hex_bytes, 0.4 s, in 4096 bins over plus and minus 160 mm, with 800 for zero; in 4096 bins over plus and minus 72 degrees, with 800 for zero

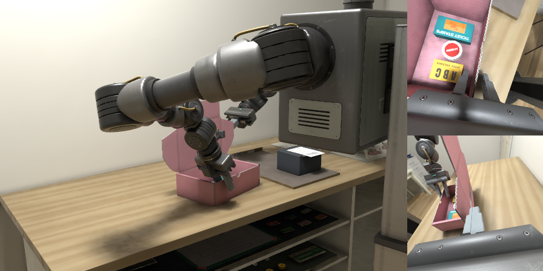R 74 332 1501, -60 44 -67, -75 0 66, 0. L 56 437 1214, 34 87 37, 74 -1 -67, 30. Base. Camera 492, -1 23 97, 100 3 0

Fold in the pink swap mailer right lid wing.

800800800800800800FFC800800810800800800FFF800800800
